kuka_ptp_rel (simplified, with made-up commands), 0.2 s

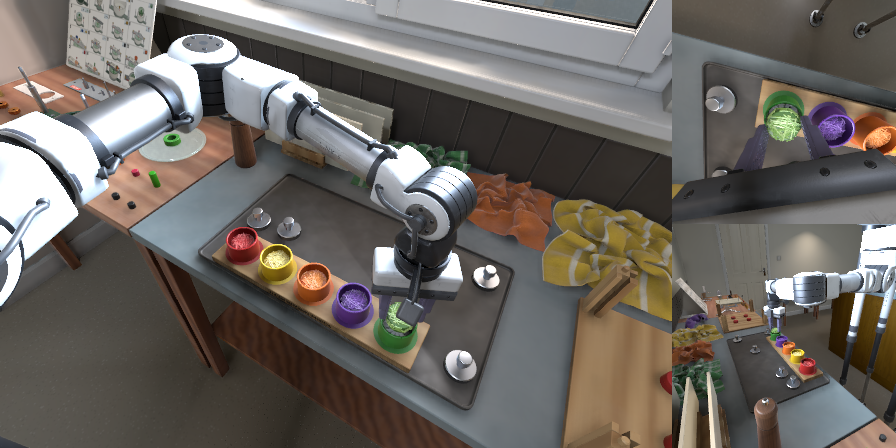R joints -12 90 96 114 -88 -84 -127, 556 -316 85, 0 0 -100, -42 91 1, 46. Torso joints 647. Base. Camera 248 -352 568, 62 32 -72, 49 -87 4

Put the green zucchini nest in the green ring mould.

PTP_REL {A1 0.05, A2 -0.68, A3 0.76, A4 -0.19, A5 0.92, A6 0.42, A7 0.04}
GRIP(44.3)
